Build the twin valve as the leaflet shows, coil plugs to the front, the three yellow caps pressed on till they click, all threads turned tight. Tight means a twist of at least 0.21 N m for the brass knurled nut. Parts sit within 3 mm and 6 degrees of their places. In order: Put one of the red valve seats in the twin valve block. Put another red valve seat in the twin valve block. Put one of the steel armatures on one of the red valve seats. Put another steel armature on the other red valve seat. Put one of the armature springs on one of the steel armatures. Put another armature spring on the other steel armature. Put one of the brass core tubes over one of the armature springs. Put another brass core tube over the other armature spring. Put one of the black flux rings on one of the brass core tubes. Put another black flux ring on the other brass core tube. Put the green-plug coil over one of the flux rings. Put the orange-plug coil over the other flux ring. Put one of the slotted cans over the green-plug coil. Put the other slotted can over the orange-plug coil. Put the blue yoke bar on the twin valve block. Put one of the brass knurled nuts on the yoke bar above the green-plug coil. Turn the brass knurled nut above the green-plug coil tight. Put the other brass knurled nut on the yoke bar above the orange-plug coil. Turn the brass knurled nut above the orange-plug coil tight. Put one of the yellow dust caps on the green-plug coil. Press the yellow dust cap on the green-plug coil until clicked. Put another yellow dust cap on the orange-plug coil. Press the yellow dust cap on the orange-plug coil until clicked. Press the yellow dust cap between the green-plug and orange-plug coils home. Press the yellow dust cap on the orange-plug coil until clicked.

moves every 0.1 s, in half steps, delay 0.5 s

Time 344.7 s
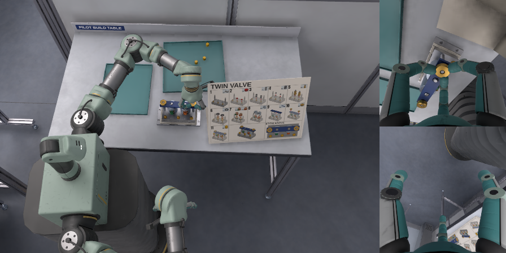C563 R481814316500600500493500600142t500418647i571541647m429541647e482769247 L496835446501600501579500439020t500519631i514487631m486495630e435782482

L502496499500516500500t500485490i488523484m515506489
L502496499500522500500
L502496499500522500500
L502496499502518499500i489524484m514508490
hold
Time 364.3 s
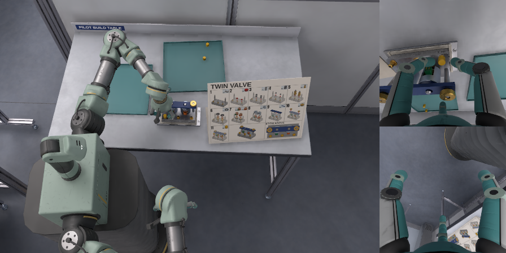C563 R481814316500600500493500600142t500418647i571541647m429541647e482769247 L464841440503599510406506466094t500527647i523487647m403444627e416781488

hold
L499496496500498500500
hold
hold
hold
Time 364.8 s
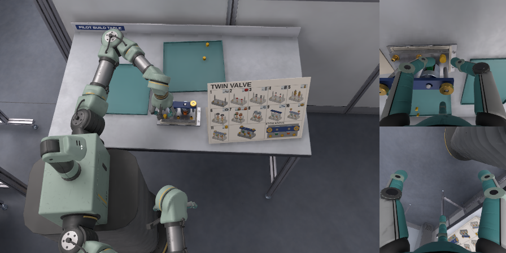C563 R481814316500600500493500600142t500418647i571541647m429541647e482770247 L464839439500600500411500455094t500527647i523487647m403444627e414781488

Lt500490500i492504500
Lt500491502i493504501
Lt500490501i493504501
Lt500488499i493504500
Li491505499
Li492505498
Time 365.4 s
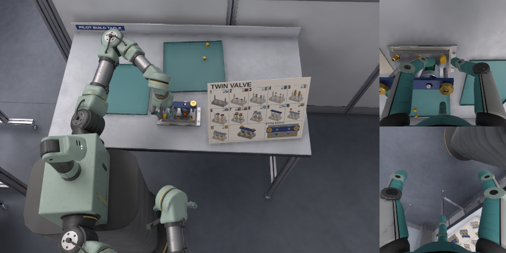C563 R481814316500600500493500600142t500418647i571541647m429541647e482770247 L465839439500600500411500454094t500527647i523487647m403444627e414781488

Li494503499
hold
hold
L497506499
L497514499
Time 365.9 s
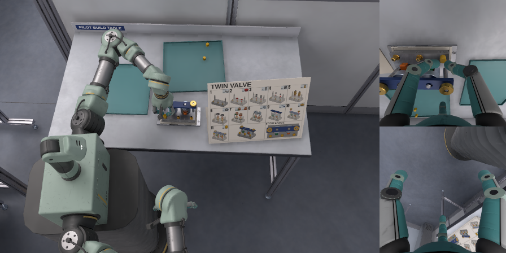C563 R481814316500600500493500600142t500418647i571541647m429541647e482769247 L465839439500600500411500454073t500509647i511494648m403444627e414781488

L497520499
L497520499
L496520500
L494522500
L494528502
L493532503i502500501
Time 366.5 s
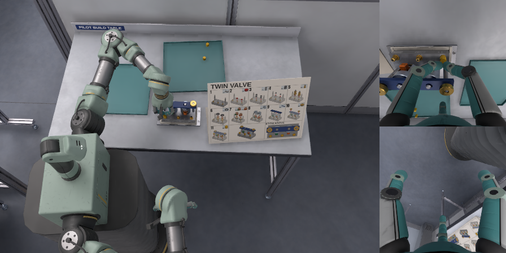C563 R481814316500600500493500600142t500418647i571541647m429541647e482769247 L465839439500600500411500454070t500508647i508496647m403444627e414782488

Lt500503502i503502501
Lt500504503i504503502
L495530504t500506504i505505503
Li504508502
hold
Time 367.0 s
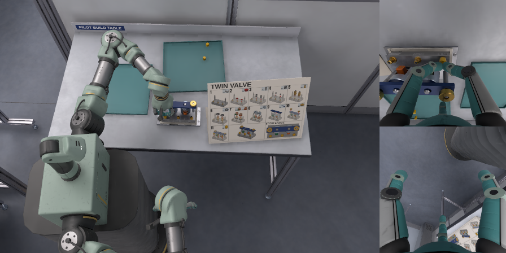C563 R481814315500600500493500600142t500418647i571541647m429541647e482770247 L464842439501600500411501454068t500507646i506495646m403444627e414783489

hold
L496514501
L498498501
L498486501
L499478498503500501500t500501500i501500500
L509472490513500499500t500498498
L522468480525500498500t500497498e574452475
